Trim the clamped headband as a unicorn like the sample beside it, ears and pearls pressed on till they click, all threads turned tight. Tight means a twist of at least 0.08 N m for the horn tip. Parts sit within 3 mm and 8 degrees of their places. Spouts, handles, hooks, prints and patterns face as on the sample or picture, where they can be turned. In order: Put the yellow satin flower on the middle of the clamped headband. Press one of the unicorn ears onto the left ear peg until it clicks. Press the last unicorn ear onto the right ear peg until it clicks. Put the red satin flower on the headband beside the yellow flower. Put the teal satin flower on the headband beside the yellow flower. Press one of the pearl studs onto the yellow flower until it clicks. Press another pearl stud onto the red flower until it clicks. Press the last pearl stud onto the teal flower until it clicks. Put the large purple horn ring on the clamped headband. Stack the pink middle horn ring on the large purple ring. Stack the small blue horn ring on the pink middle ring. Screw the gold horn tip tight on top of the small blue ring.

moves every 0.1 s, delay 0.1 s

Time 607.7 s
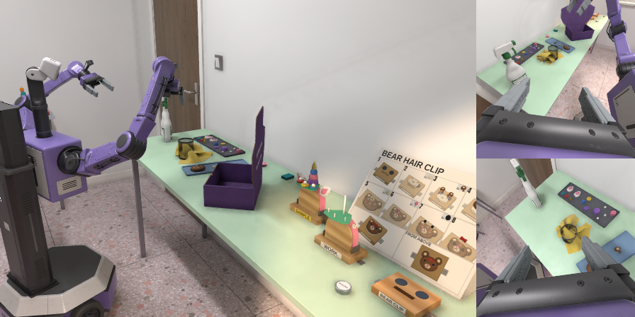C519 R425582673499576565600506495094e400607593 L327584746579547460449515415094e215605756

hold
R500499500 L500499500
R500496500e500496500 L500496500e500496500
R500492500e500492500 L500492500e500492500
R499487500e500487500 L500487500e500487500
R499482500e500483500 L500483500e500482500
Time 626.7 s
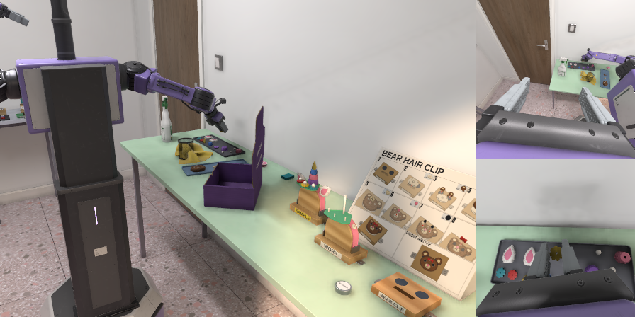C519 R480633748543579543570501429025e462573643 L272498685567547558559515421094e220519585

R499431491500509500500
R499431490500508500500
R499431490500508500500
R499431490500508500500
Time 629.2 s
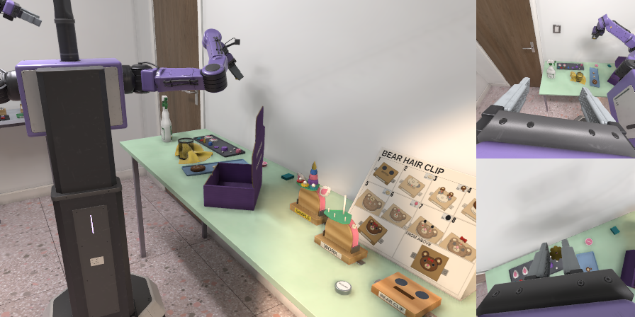C519 R504560703558579520532501405025e477547618 L292498679574547548548515413094e226519586

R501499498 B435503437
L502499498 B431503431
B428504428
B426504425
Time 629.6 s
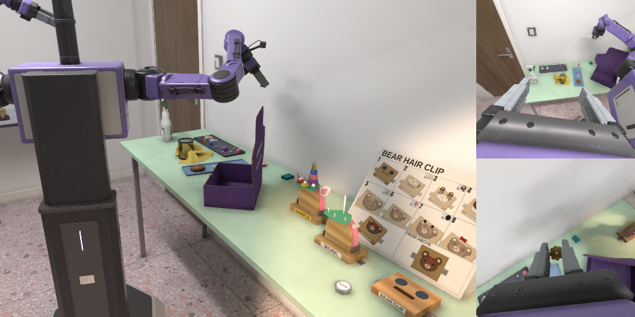C519 R531560648560579510514501401025e488547572 L318498663581547534531515406094e236519585

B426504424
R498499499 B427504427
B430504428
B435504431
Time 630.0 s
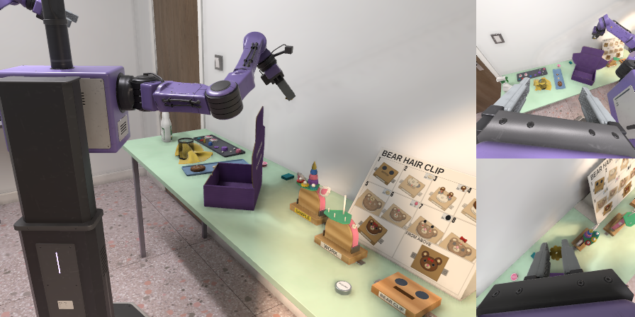C519 R549560581561579497493501400025e491547516 L344498640587547516511515402094e247519581

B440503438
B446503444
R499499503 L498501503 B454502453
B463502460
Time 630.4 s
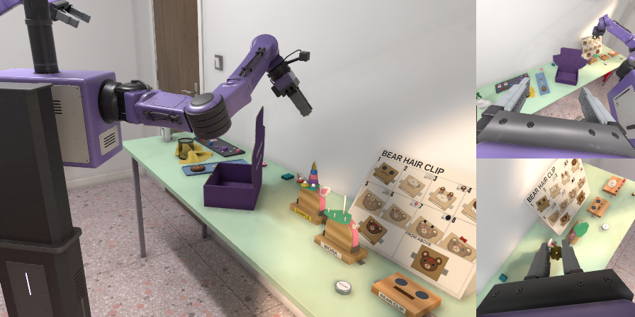C519 R552560524560579486476501403025e483547469 L361498619588547501494515401094e255519577

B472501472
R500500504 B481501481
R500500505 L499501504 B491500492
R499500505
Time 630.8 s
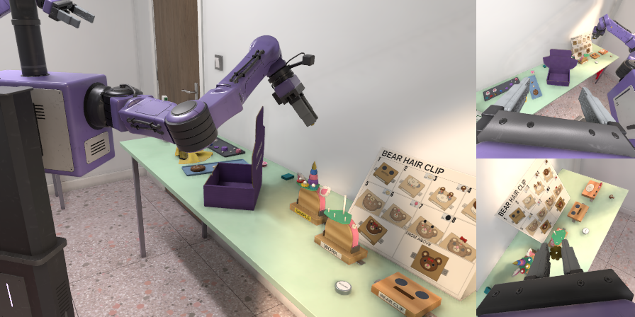C519 R551560500559579482469502405025e477547446 L366498608588547495486515402094e259519574

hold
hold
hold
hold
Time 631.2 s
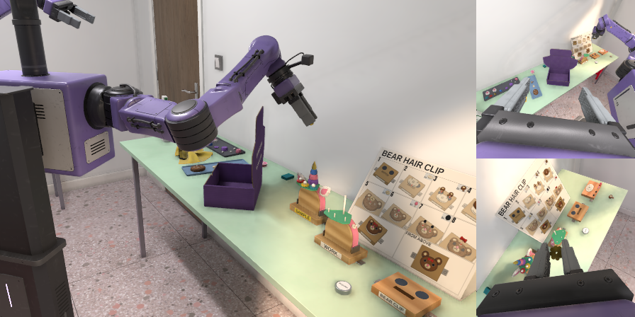C519 R551560502559579482469501405025e477547446 L366498610588547495487515402094e259519574

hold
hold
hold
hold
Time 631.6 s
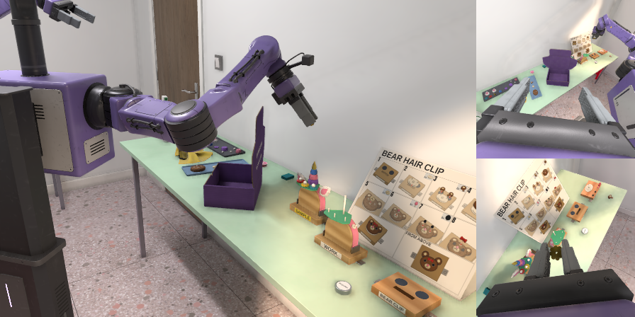C519 R551560501559579482469501405025e477547445 L366498609588547495486515402094e259519574

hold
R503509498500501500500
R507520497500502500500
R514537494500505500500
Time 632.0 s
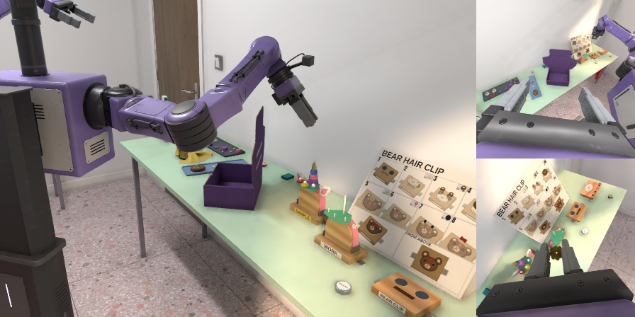C519 R551561501558579481468501405025e477547445 L366498609588547495486515402094e259519574

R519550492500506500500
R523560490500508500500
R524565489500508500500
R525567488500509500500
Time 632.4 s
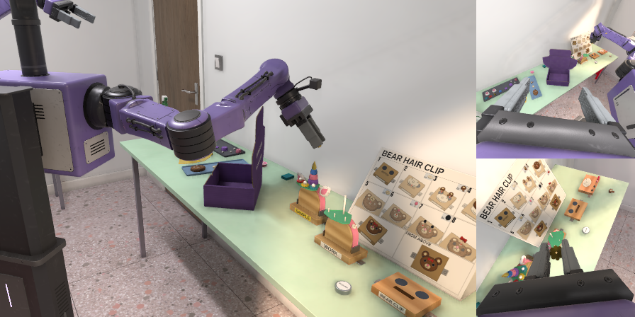C519 R556574499557579478463501407025e477552445 L366498609588547495486515402094e259519574

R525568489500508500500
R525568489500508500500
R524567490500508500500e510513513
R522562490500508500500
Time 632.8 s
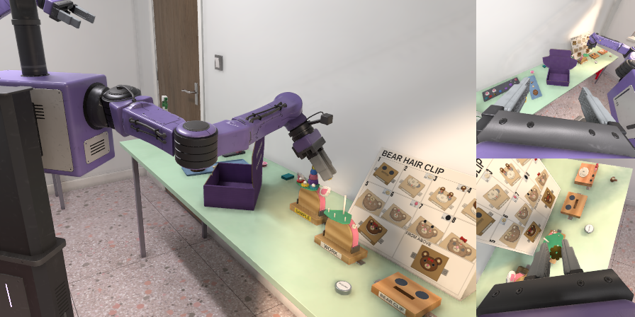C519 R565599494554579472453501412025e479559448 L366498609588547495486515402094e259519574

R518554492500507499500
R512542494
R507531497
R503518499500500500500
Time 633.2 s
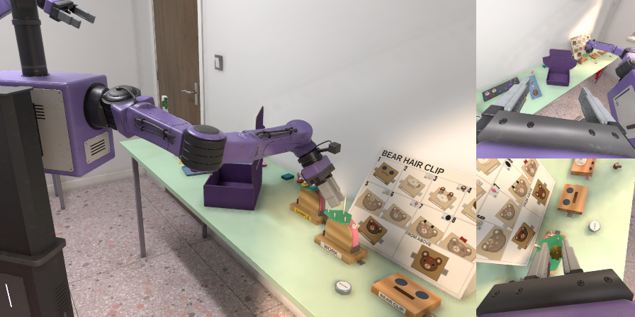C519 R571617492552579467446501416025e482562452 L367498609588547495486515402094e259519574

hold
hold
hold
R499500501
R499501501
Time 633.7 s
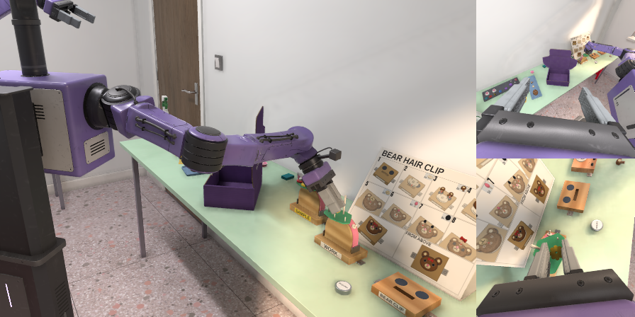C519 R572620492552579467446500416025e482563453 L366498609588547495486515402094e259519574

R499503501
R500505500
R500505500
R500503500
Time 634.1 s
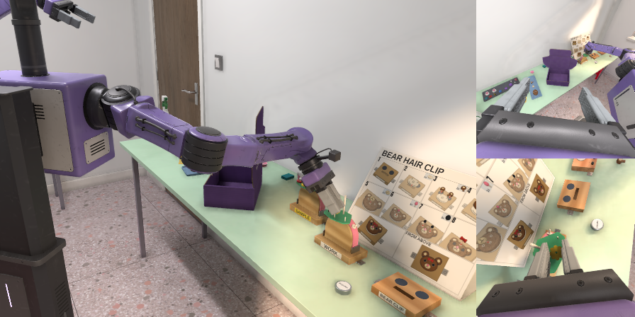C519 R571621492552579467446500416025e482563453 L366498609588547495486515402094e259519574

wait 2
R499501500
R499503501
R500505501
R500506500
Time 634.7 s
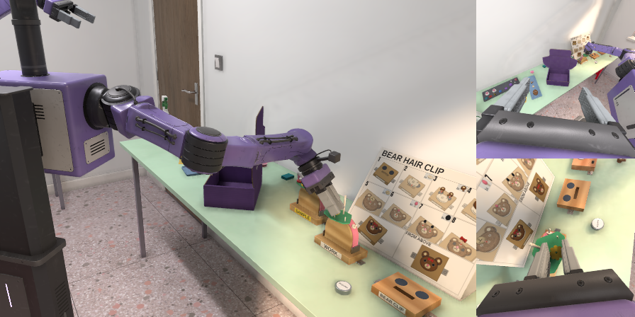C519 R571622492552579467446500416025e482564453 L366498609588547495486515402094e259519574

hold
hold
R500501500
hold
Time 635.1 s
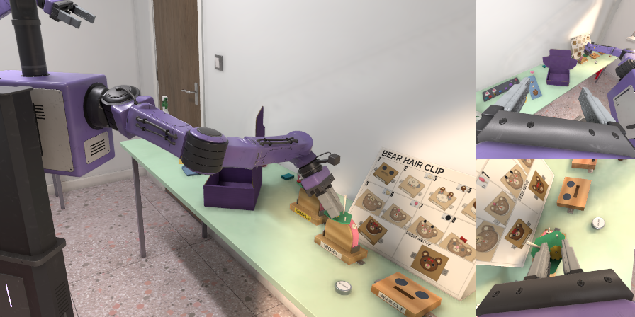C519 R571623492552579467446500416025e483564454 L366498609588547495486515402094e259519574

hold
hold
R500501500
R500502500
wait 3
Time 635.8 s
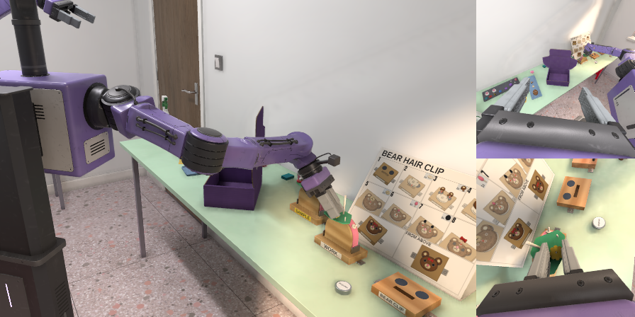C519 R571624492552579467446500416025e483564454 L366498609588547495486515402094e259519574

R500500500500500500506
hold
hold
hold
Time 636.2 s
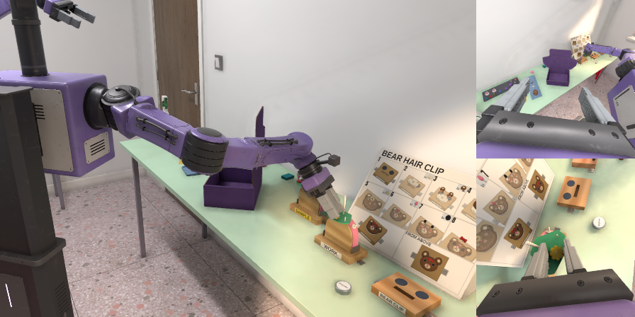C519 R571624492552579467446500416031e483564454 L366498609588547495486515402094e259519574

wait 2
R495493503
R490485507
R484473513500499500500
R481465519500498500500
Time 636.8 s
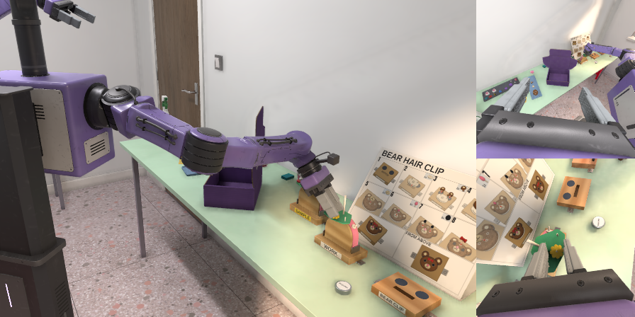C519 R571623492552579467446500416031e482564453 L366498609588547495486515402094e259519574

R480456528500495500500
R480452536500493500503
R481449541500491500500
R482447543500491500503
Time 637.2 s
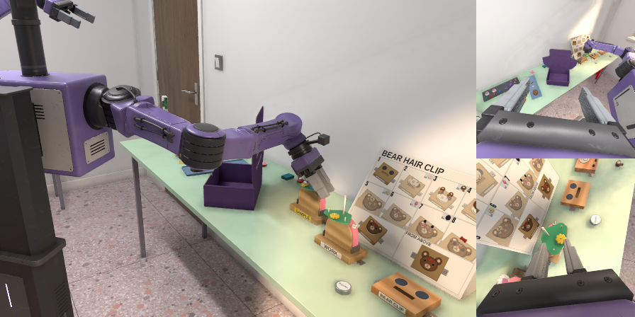C519 R565612499553579470449501414031e482560452 L366498609588547495486515402094e259519574

R482447544500490500500
R482447544500491500500
R482447544500490500500
R481447543500490501500
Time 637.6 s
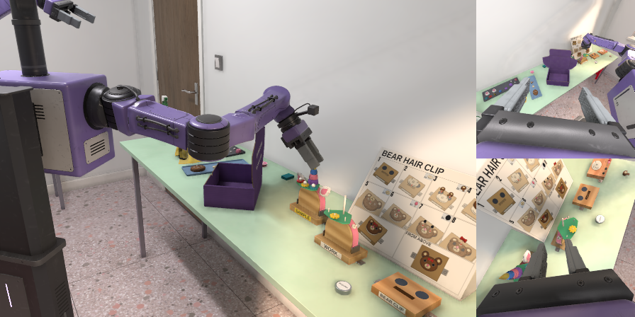C519 R558592515557579476460501408036e485556455 L366498609588547495486515402094e259519574

R482447543500490500500
R482447543500491500504
R482449541500491500500
R483453538500492500500
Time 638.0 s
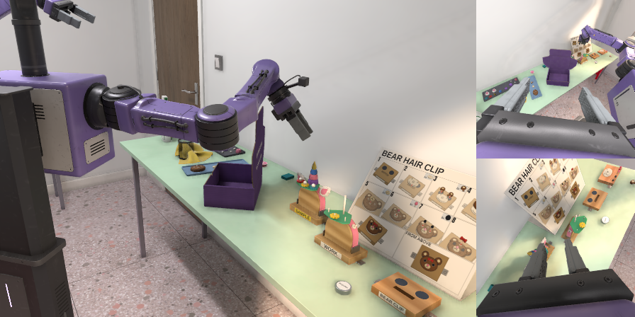C519 R552575529559579483471501404039e490552463 L366498609588547495486515402094e259519574

R487463531500493500500
R491474522500495500500
R495485512
hold
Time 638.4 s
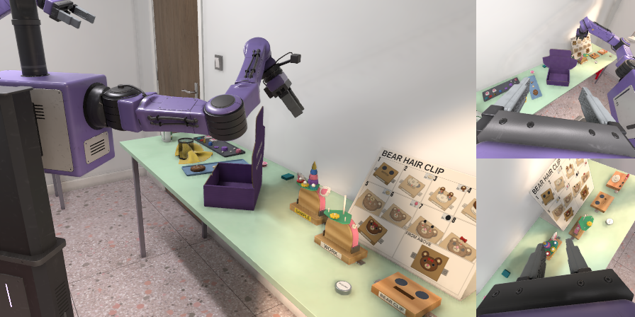C519 R547561540560579488479501402040e494549471 L366498609588547495486515402094e259519574

hold
hold
hold
B502500502
B509500510
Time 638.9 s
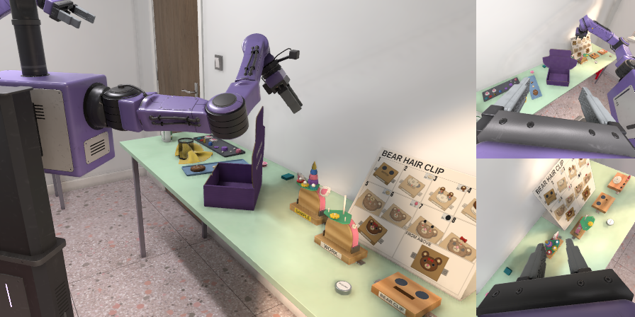C519 R547560541560579488480501402040e495549473 L366498609588547495486515402094e259519574

B519500522
R500501504 B530501534
R500501507 B540502545
L498502506 B549502555
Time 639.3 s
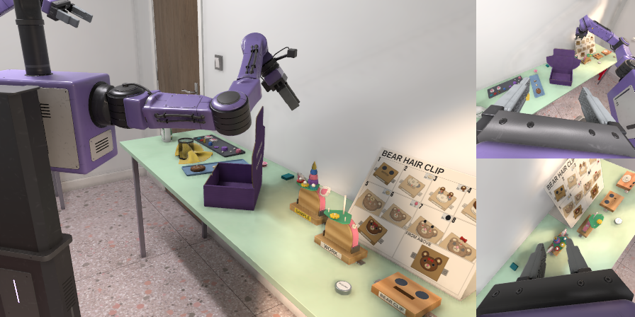C519 R546559551561579491483502401040e497549486 L363498612588547498490515402094e257519575

R499500504 B556503562
B562504570
R498499502 B567505577
B571505579
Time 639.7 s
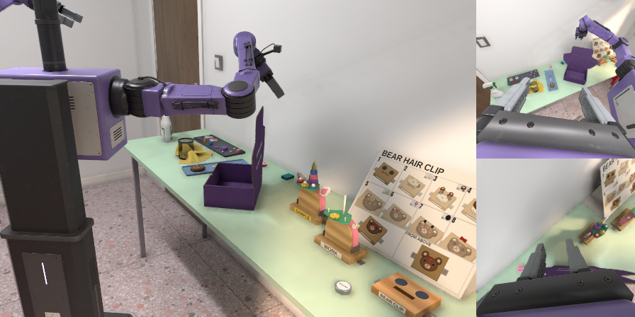C519 R537560609561579502502501400040e501549531 L346498635587547514508515401094e249519577

B573505580
B574506581
L498500499 B573506581
B570505577
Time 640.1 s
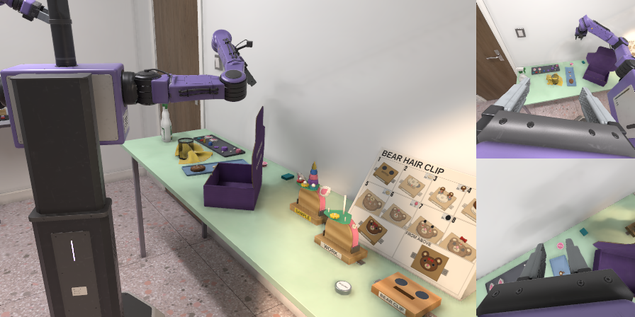C519 R515560667560579514521501402040e494548591 L323498655583547531527515405094e238519578

B565505571
B559504566
R501499497 L501499497 B552503558
B543503546
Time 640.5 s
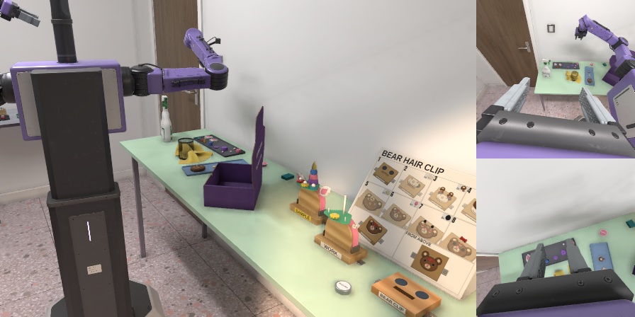C519 R473560730555579528544501410040e475548643 L290498671573547550550515414094e227519577

B534502538
R502499497 B524502526
L503499498 B514501513
R504499496
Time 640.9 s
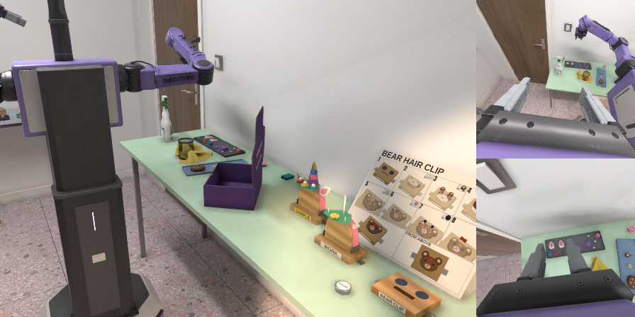C519 R449560755551579534554500416040e461548669 L273498676567547558559514420094e222519575

hold
hold
hold
R498500501
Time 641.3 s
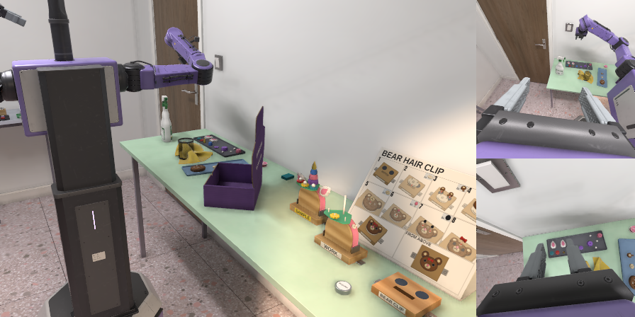C519 R449560756551579534554501416040e460549670 L273498677566547558559515421094e221519576

hold
hold
hold
L501499499
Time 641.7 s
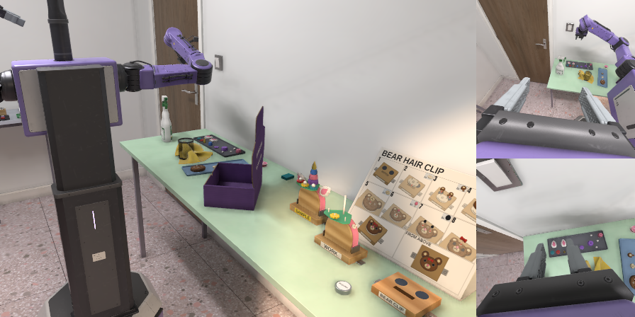C519 R448560756551579534555501416040e460549671 L272498676566547559560515421094e221519576

hold
hold
hold
R500500500
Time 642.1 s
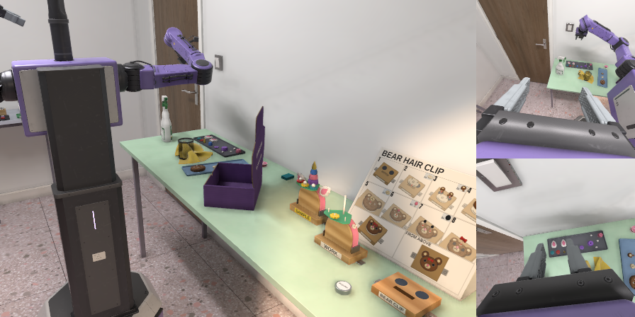C519 R448560756551579534555501416040e460549671 L272498676566547559560515421094e222519576

R500504500 B500500500
R500513502
R501527505
R501543509
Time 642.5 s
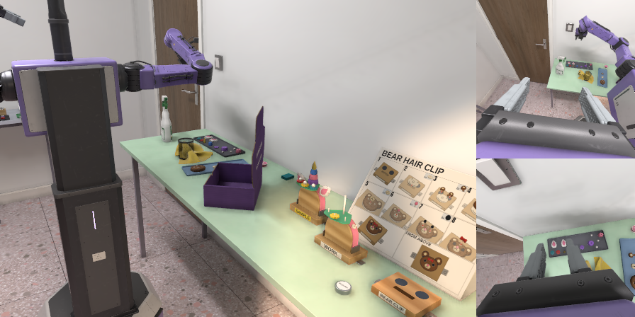C519 R448562756551579534555501416040e460549671 L272498676566547559560515421094e222519576

R502556511
R502565512
R502569513
R502570513
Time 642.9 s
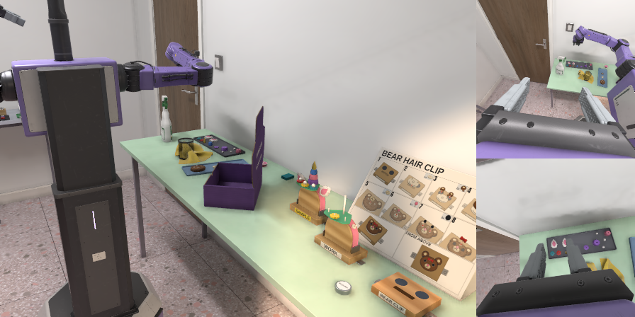C519 R448577760551579534555501416040e460551669 L272498676566547559560515421094e222519576

R501571513
R501571513
R501571513
R502571513
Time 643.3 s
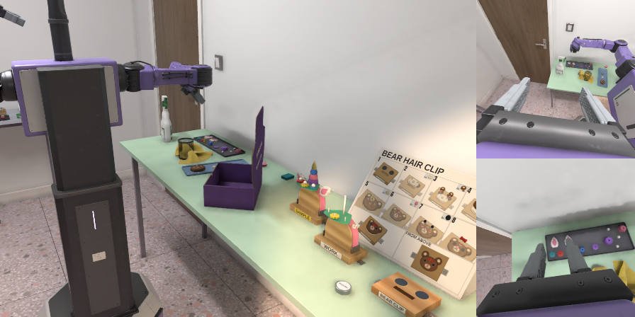C519 R449603764551579534555501416040e460553671 L272498676566547559560515421094e222519576

R502570513
R502570514
R503568514
R505564513
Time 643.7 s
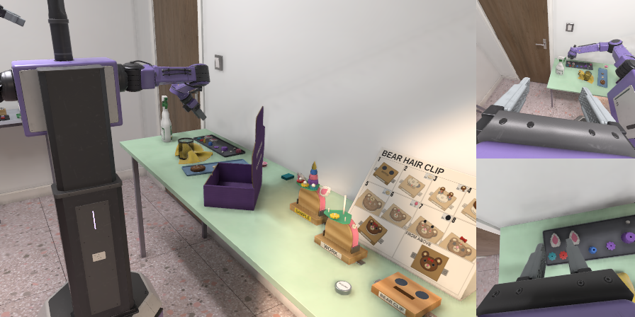C519 R450626769551579534555501416040e456553678 L272498676566547559560515421094e221519576

R507554512
R508540511
R508525508
R505512505
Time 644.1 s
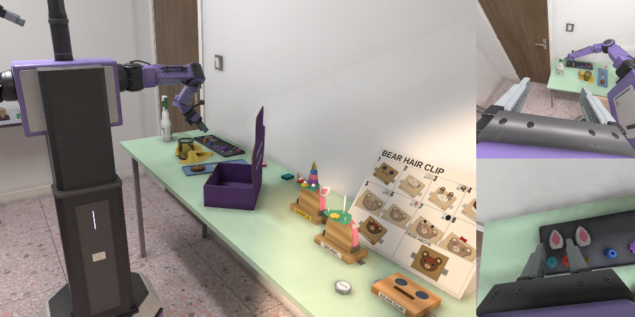C519 R452643773551579534555501416040e449554687 L272498676566547559560515421094e222519576

hold
hold
hold
R504506502
R508512504
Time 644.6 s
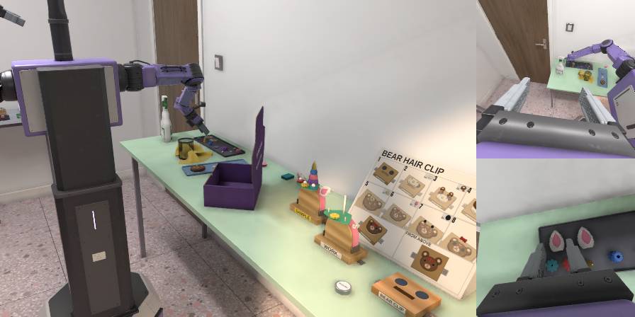C519 R453645774551579534555501416040e447554689 L272498676566547559560515421094e222519576

R512517506e492509507
R512518507e491509508
R510516507
R508512505
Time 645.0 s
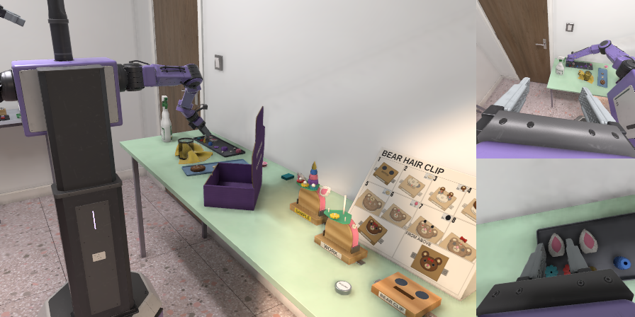C519 R456650775551579534555501416040e445556691 L272498676566547559560515421094e222519576

R505507504
R503503501
hold
hold
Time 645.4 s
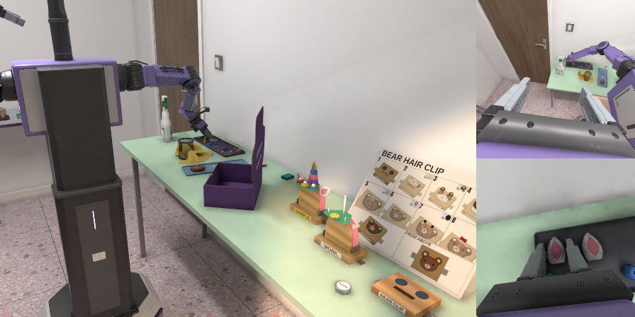C519 R458653777551579534555501416040e443558693 L272498676566547559560515421094e221519575

R500500500500500500496
hold
R500500500500500500496
hold
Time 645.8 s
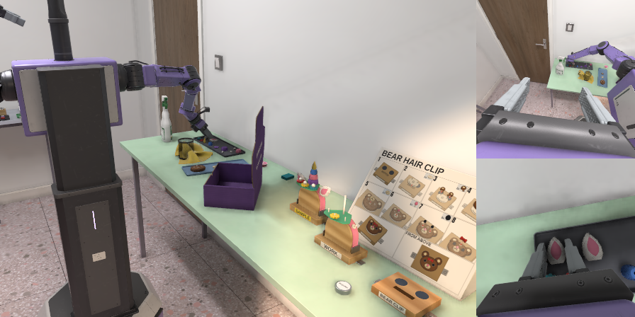C519 R458653777551579534555501416036e443558693 L272498676566547559560515421094e221519575

R500500500500500500496
hold
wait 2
R499493500500497500500
R500486500500493500500
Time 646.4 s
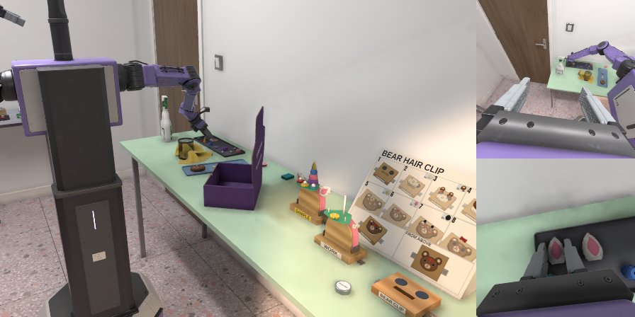C519 R458653777551579534555501416033e443558693 L272498676566547559560515421094e221519575

R502481496500487500500
R506482491500482500500
R510487485500479500500
R513493480500477500500
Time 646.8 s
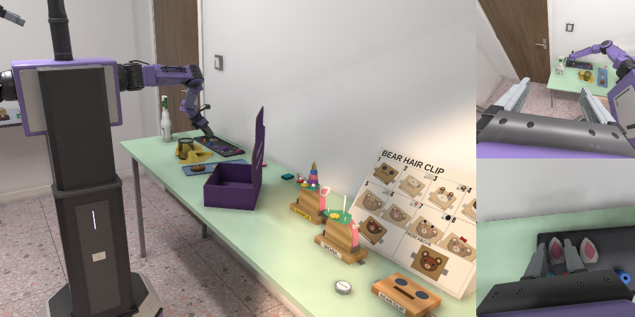C519 R458649776548579538562501422033e448555688 L272498676566547559560515421094e221519576

R514498477500476500500
R514500476500476500500
R514500475500476500500
R514500475500476500500
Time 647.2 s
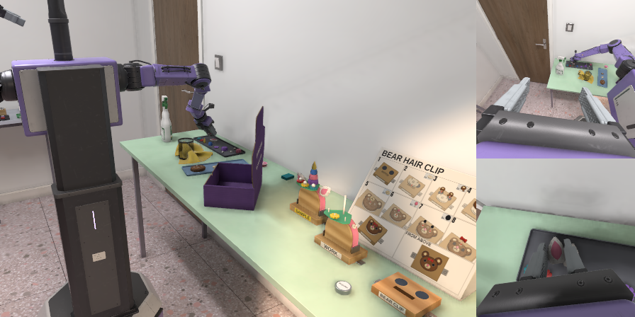C519 R463646769535579551582500443033e457553675 L273498676566547559560515421094e221519576

R514501474500475500500
R514501474500475501500
R514501474500475501500
R513500474500476501500
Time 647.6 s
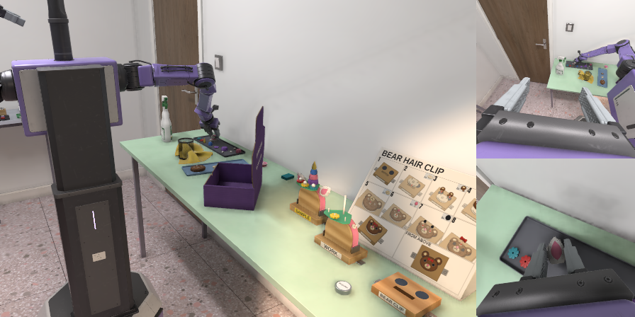C519 R467647761520579558595500468033e463551663 L272498676566547559560515421094e221519576

R511500477500479501500
R511498482500484499500
R513496487501487498500
R511497488501488499500e507513476
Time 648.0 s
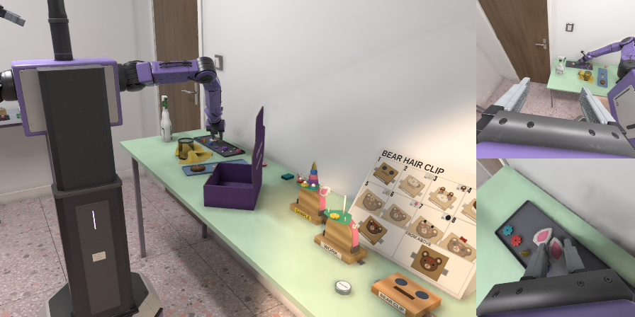C519 R471647753504579561600501492033e464544660 L273498676566547559560515421094e221519576

R508501486500485500500e509531463 Le501499499
R503506485500483502500e506538462
R501512487500483501500
R499515491500485501500
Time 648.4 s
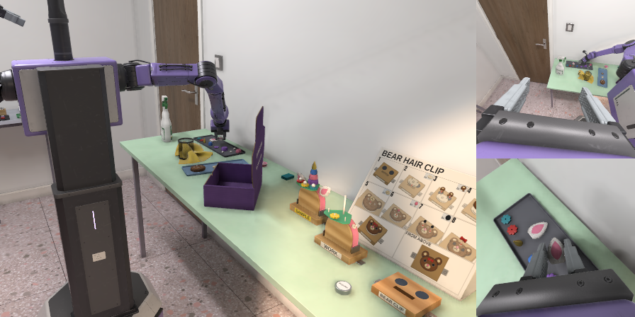C519 R475646749496579561600500507033e466551651 L272498676566547559560515421094e222519575

R499517495500488500500
R499515498500491500500
R499510499
hold
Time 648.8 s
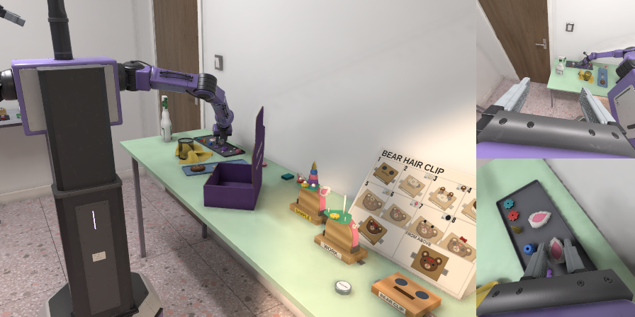C519 R475652746486579560598501521033e465561646 L272498676566547559560515421094e222518575

hold
R500501500
hold
hold
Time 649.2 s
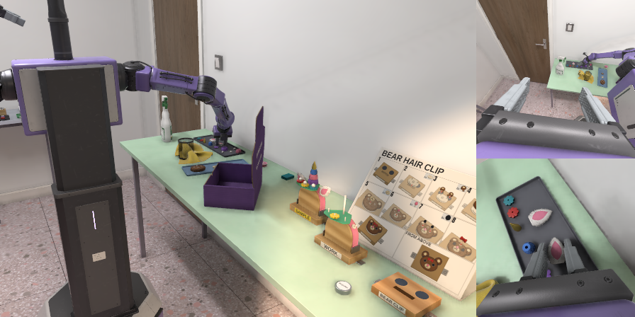C519 R475653746485579560597501523033e465562646 L272498676566547559560515421094e222518575

R500500500500500500510
R500500501500500500507
hold
hold
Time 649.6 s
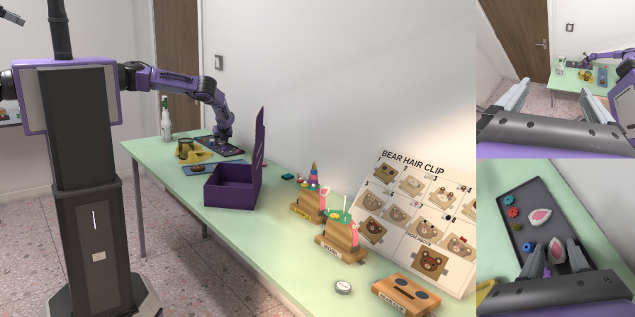C519 R475653746485579560597501523040e465562646 L272498676566547559560515421094e222518575

R500500500
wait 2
R500494500499500500500
R500488501498500499500
R500486502493500498500
